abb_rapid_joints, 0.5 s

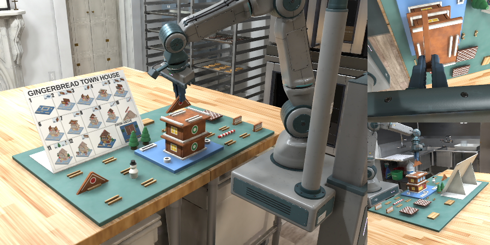R joints -40 8 16 105 -24 78 -27, 355 269 1170, 20 -33 -92, 98 2 21, 8. Torso joints 555. Base. Camera -483 1089 1547, 66 -66 -37, -71 -71 0
MoveAbsJ [-39.7,7.9,15.8,105.2,-23.5,78.2,-26.6], vmax, fine, tool0;
g_MoveTo 7.6;
Set_torso [555.1];
Set_base [0.0,0.0,0.0];

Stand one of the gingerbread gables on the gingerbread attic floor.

MoveAbsJ [-31.9,6.4,11.8,111.7,-16.3,76.2,-41.5], vmax, fine, tool0;
g_MoveTo 7.9;
Set_base [0.1,0.0,0.0];
